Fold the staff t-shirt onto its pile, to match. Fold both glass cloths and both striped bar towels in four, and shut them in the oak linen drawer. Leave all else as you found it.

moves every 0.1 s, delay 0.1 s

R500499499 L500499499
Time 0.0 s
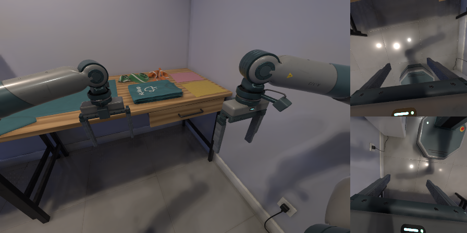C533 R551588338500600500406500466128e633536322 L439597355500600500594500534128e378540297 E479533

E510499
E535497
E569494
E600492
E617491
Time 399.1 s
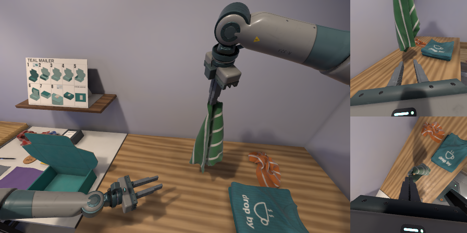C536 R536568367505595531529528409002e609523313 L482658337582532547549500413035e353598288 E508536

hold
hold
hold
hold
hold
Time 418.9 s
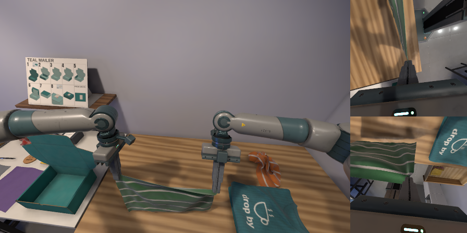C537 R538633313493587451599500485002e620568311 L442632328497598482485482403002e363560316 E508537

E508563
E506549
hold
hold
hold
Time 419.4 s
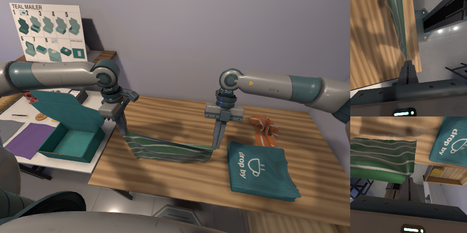C551 R541628315491587452598500482002e623563310 L445627332496598482482482403002e366555323 E510552

hold
hold
hold
hold
hold
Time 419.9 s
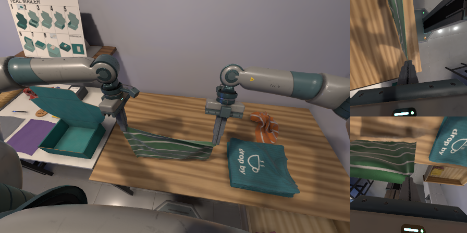C552 R541628315491587452598500482002e623563310 L445627332496598482482482403002e366555324 E510552

hold
hold
hold
hold
hold
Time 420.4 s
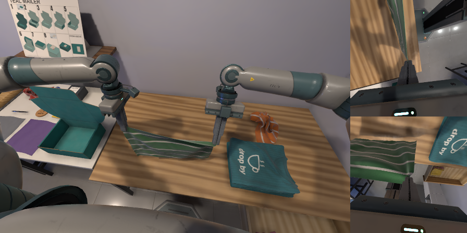C552 R541628315491587452598500482002e623563310 L445627332496598482482482403002e366555324 E510552

hold
R500503496 L500503496
R500507494 L500507494
R500514492 L499514492499500501500
R500518492 L500518492
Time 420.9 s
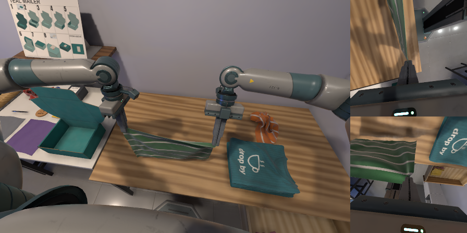C552 R541630314491587452598500482002e623565309 L445629331496598482482482403002e366556323 E510552

R501521495 L500522495498500500500
R502522501501500500500 L501522501
R503520510502500500500 L502521510499500500500
R503519518503500500500 L504519517499500500500
R504518522503499499500 L504518522
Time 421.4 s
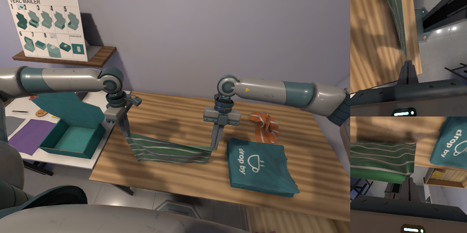C552 R541640316491588453598500482002e622570309 L446639334496598480482479404002e368561325 E510552

R505518524504499499500 L505517524
R506517524505500499500 L504516524500500501500
R505515523506500499500 L504516523e513506511
R505515522506500499500 L505515522e513504511
R505515522506500499500 L505514523
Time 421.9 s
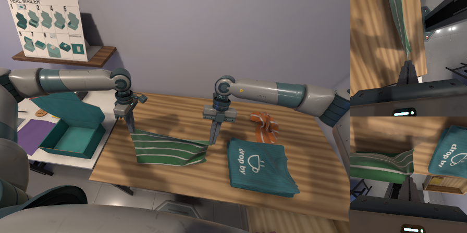C552 R543648327493591458598499482002e619572310 L447647344495598478483478404002e373565329 E510552

R505515523506500499500 L505515523
R505515523506500499500 L504515522501500500500
R505516523506500499500 L504516522502500499500
R505516522506500499500 L504516521503500499500
R504516521507500499500 L504517521503500499500
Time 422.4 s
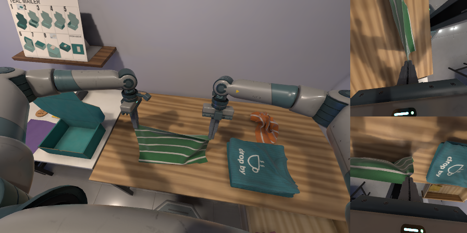C552 R545655337494594466598500482002e617574311 L449655355496598480482479404002e378568332 E510552

R504517521507500499500 L504516521504500500500
R504517521507499499500 L504517521504500500500
R505518521507500499500 L504517521504500500500
R505517521507500499500 L504518520503500499500
R505518521508500498500 L505518521504500499500
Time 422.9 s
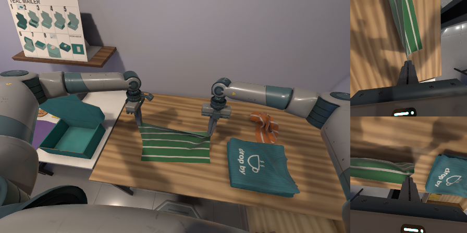C552 R547663347496597475598500482002e615577312 L451663364496599484482484403002e382572334 E510552

R504518521508500499500 L504518520
R504518520507500499500 L504518520504500500500
R504518520507500499500 L504518520504500500500e514507507
R504518519507500499500 L504518520504500500500
R504518518507500499500 L504518518503500499500
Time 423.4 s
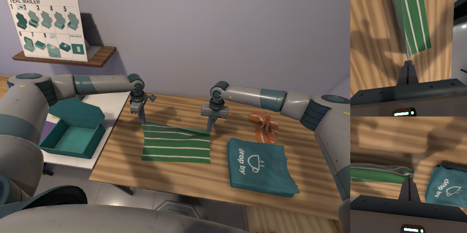C552 R549671357497599485598500482002e612580313 L453671374497599489482489402002e388576337 E510552

R504517517506499499500 L503517516503500499500
R503513513505499499500 L502513513503500500500
R502509509504500499500 L502509509
L501504505502500500500
hold
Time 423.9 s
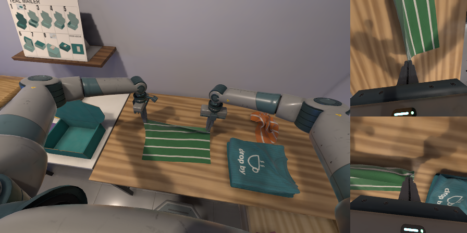C552 R550677363499600492598500482002e610583313 L454677380498600492482492402002e391579337 E510552

hold
hold
hold
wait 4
R501501497 L501500496501500500500
R500503496501499500500 L501502492503499500500
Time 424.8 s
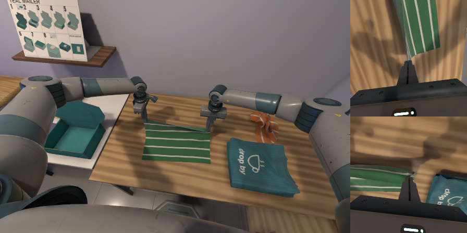C552 R550677363499600492598500482002e610583313 L454677380498600493482492402002e391579337 E510552

R500506493502498500500 L500505487506499500500
R499508490503497499500 L500508483508498499500
R499510487504497499500 L500510479509498499500
R499511486504497499500 L500511477510498499500
R500512485504498500500e504506495 L500512477510498498500
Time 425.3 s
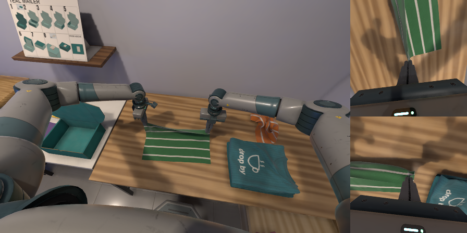C552 R549681360500600496599499485002e612585311 L453681374499600503484502401002e385581333 E510552

R500513485503498500500e504505495 L500513477510497498500
R499513484503498500500 L500512478510497498500
R499514483503497500500 L500513477510498499500
R499513482 L500513477510498499500
R499514481502498500500 L500513477510499499500
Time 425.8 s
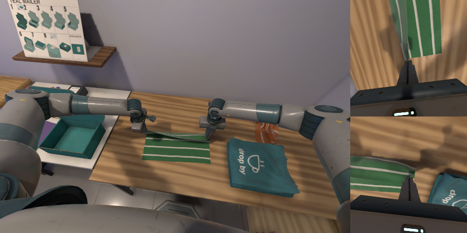C552 R549687353500600501599500488002e615588308 L453687364501598518488518402002e379587327 E510552

R500514480 L500514478510499499500
R499515479501498500500 L499514478510499499500
R499514480501498500500 L499514478509498499500e496516488
R499515479501498500500 L499514478509498499500
R500515479501498500500 L499514479509499499500
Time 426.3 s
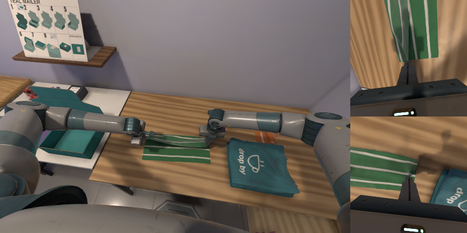C552 R548694345500600503600500491002e616593305 L452694355502595532491532406002e376594320 E510552

R500514479 L499514478509499499500
R500514479501499500500 L499514478509499499500
R499514480 L499514478509500499500
R499514480 L499514478509500499500
R499514480e499509495 L499513478509500499500
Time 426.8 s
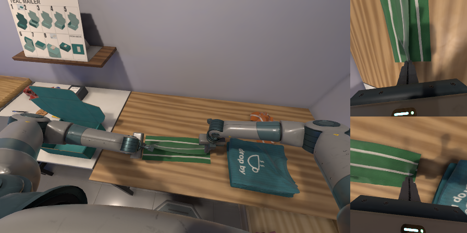C552 R548701336500600504600500492002e618598301 L452700346503590544493544411002e374603313 E510552

R499513481 L499512478509500499500
R499512483 L499511480508500500500
R499510486 L499509484506500500500
R500507490 L500507489505500500500
L500503494
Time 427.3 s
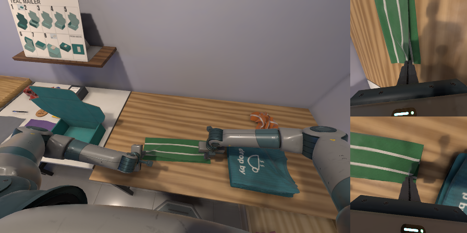C552 R547706329500600504600500492002e618601299 L451706338504584554493554416002e374610307 E510552

L500501497
hold
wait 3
L500499499
L499499500
hold
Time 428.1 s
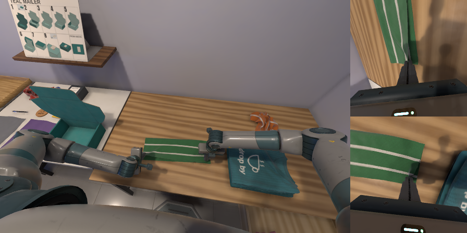C552 R547707329500600504600500492002e618602299 L451707337504583555493556417002e374611306 E510552

hold
hold
R503498498500500500510 L501499497500500500510
R505497498500500500526 L501499496500500500516
R508497498 L500499493
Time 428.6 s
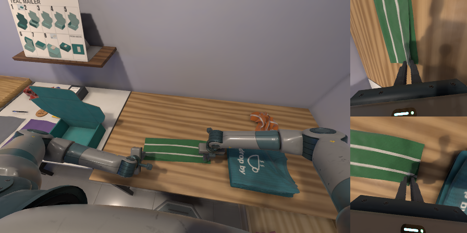C552 R548707328500600504600500492028e619601298 L451707337504583555493555417018e374611306 E510552

R509497498500500500514 L500499491500500500504
R510496498 L499498488e500500500
R510495499500500500508 L500498486
R508493499 L499496486
R506491499 L500494486500500500504
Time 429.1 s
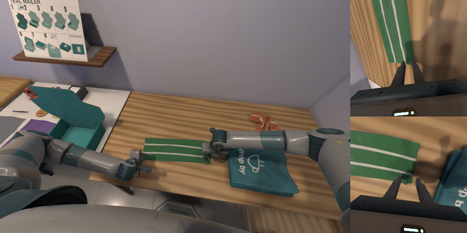C552 R552705328500600504600500492050e622600297 L450706332504583555493555417022e373611305 E510552

R504490499 L500491490499501501500
R502489499 L500488494497502501504
R500485499 L500483496494503502500
R499481499501500500504e503488505 L500478497492504503504
R499478499e503487505 L501474497491505504500
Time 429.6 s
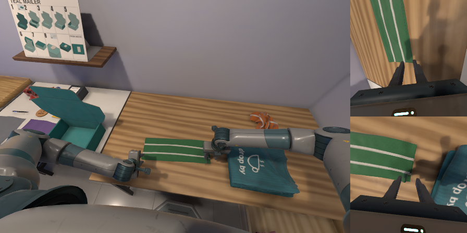C552 R553700328500600504600500492054e624596297 L450700329504587550489550414034e371607306 E510552

R499477499 L501473497491505504500
R499481498 L501478497492504503500
R500486499 L500484498494503502500
R500492499 L500490498
hold
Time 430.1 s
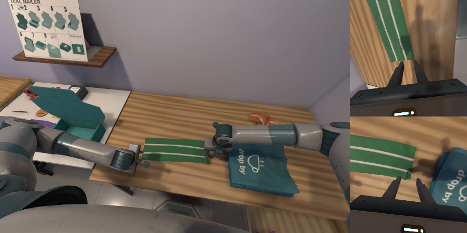C552 R552692328501600505600500492054e625592298 L450692328503591540482540410034e370600310 E510552

L500498499
hold
hold
hold
R500498498 L501498502499502501503
R499497497 L503496505498504501500
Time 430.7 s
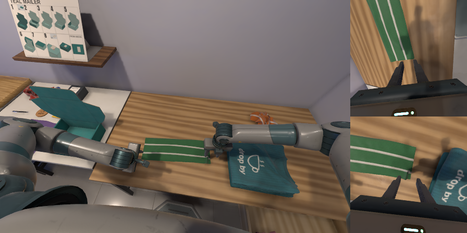C552 R552692328501600505600500492054e625592298 L450691329502592540481540410037e370600311 E510552

R497495496501500500500 L506492509496508502500
R496494495502500500503 L508491513494511503500
R493493495 L510490516493514503500
R492494494502500500500 L511490517492516504504e510477525
R490494495502500500500 L513491517492516504500
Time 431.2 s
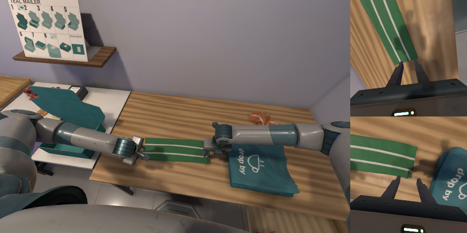C552 R550690327501600507600500492057e625593298 L454688335504595531464531412041e372593318 E510552

R488495495502500500500 L515492517491516504500
R487496496502500500500 L516494516491516504500
R486497496502500499500 L517494516491517504505
R485497497503500499500 L518495515492517504500
R484497497503500500503 L518496515492517504500
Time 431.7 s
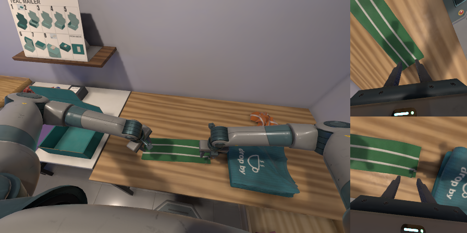C552 R544688325501600510600499492057e621595300 L460686342504598517441516421046e380585328 E510552

R483498498e487503508 L519497514492516504500
R483499499502500500500 L519497514491516504504
R483499500502500500500 L520498513491516504500
R482499500503500500500 L520499513492517503500
R481499501 L521499512493517502500
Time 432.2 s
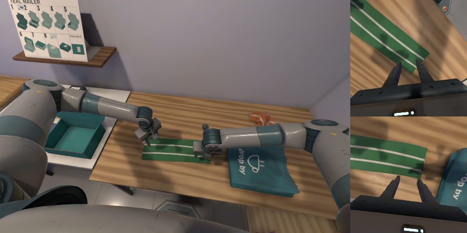C552 R536688325501599513600500492060e615597303 L469685349501600503422503437050e392581338 E510552

R480501501502500500500 L522500511494517501503
R479503502502500500500 L523502510496518500500
R477504503502500500500 L524505510497518500500
R474506504502500500500e475508510 L526508509497519499500
R472508504502500500500e472509510 L528510509497518499503
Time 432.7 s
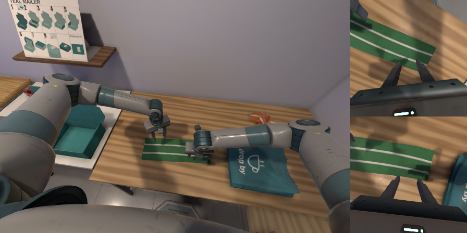C552 R526690327502599516600500492060e606601307 L479687354500600496408498461053e405581344 E510552

R470511504503500500500e470511509 L529513508497518499500
R469513504 L530516508497518499500
R467515504502500500500 L532518507497519499500
R466515505502500500500 L533518506497519499503e542512505
R466515505 L533518505497518499500e542513503
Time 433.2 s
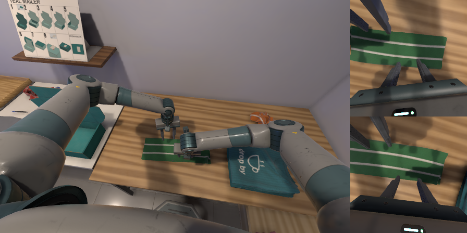C552 R512696329502598519600499492060e592607310 L493695357499599490401498489059e422586347 E510552

R468514505502500500500 L530517505498516499500e539513501
R474512504502500500500 L524515503498512499500e532513499
R481508502 L518510502499509499500
R490504500 L510505501
hold
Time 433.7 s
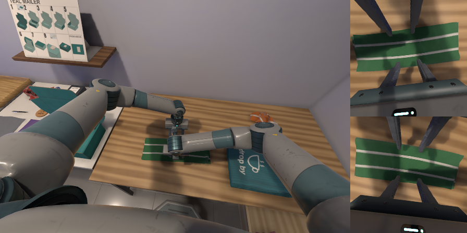C552 R502701331503598521600499492060e581611310 L503701359498599487400499507059e434590346 E510552

hold
hold
R500501500 L500501499
R500503500 L500503499
R500505500 L501506500
R501508501 L501509500
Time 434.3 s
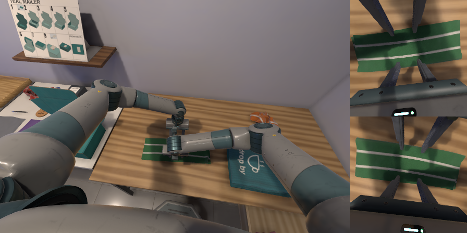C552 R501702331502598521600499492060e580612310 L503702359498599487400499508059e435591346 E510552

R501510501 L501511500
R501512500 L501513499
R500512499 L500513500
R500513499 L500513499
R500512499 L500512499
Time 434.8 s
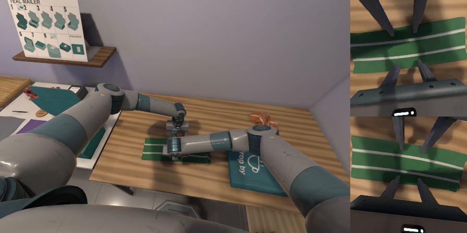C552 R502707332502598521600499492060e579614308 L503708359498599487400499508059e437595345 E510552

R500511499 L500511498
R500509499 L500508499
R500507499 L500506499
hold
hold
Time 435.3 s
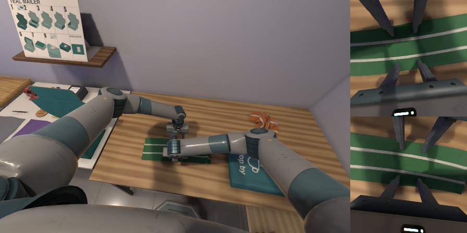C552 R501711332502598521600499492060e578616307 L503712359498599487400499507059e438598344 E510552

hold
R501502499500500500492 L500501499500500500494
R501502498500500500490 L500501498500500500490
R501501498500500500492 L499501497500500500492
R501501497500500500490 L499501497500500501490
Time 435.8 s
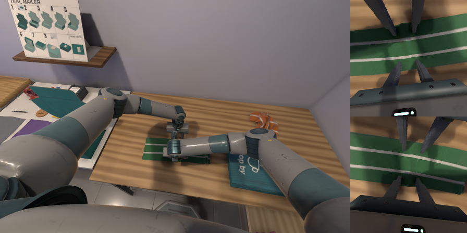C552 R501711332502598521600500492045e579616307 L504712360499599487400500507045e438598344 E510552

R501501497500500500493
R501501496500500500490 L499501496500500501490
hold
R501501496500500500492 L499501496500500500494
L499501496
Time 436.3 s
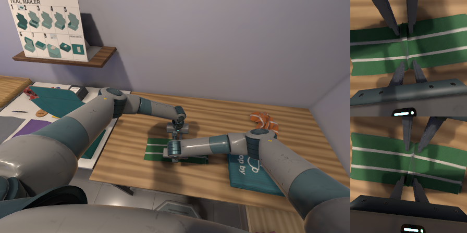C552 R501711332502598521600500492022e579616307 L504712359498599488400499508023e438598344 E510552

R500501496500500499493 L499501496499500500492
L499500496
R500501496500500500493 L499500496499500501494
hold
R501501496500500500494 L499500496500500500495
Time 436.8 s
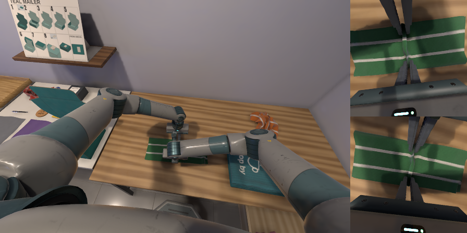C552 R501711331502598522600500492012e579617307 L503712358498599487400499508009e438598344 E510552

R501501497500500500494 L499500496500500500495
R501501496500500500495
R501501497499500500495
R501501497499500500495
L499500498500500500490
